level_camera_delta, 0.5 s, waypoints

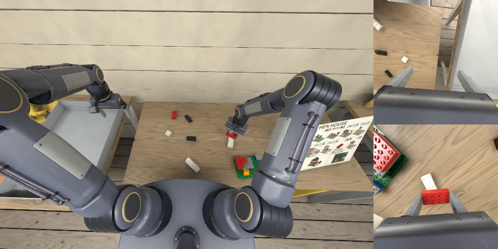R 277 749 424, 0 100 0, -83 0 56, 62. L -333 528 401, 0 100 0, -100 0 2, 110. Base. Camera 836, 0 83 55, 100 0 0

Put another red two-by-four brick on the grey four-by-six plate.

R569484376500592500490 L500500500500500500500 B500500500
